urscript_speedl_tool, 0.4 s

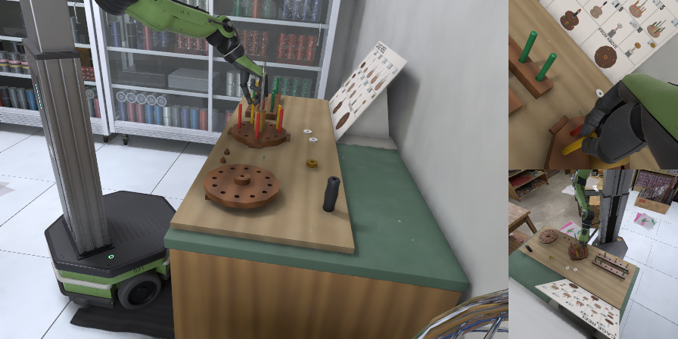R 17 322 1042, 2 100 -8, 99 -1 12, 0, tips 15 40 124, 24 55 125, 6 54 125, -10 43 56. Base. Camera 1169, 3 48 88, 100 -7 0

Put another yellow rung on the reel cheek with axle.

speedl(in_tool([0.000, 0.000, 0.000, 0.00, 0.00, 0.00]), a=5)
rq_move(239)
set_thumb([0.000, -0.025, 0.006])
set_index([0.003, 0.020, 0.003])
set_middle([0.000, 0.017, 0.004])
set_ring([0.000, 0.000, 0.000])
set_base([0.000, 0.000, 0.000])
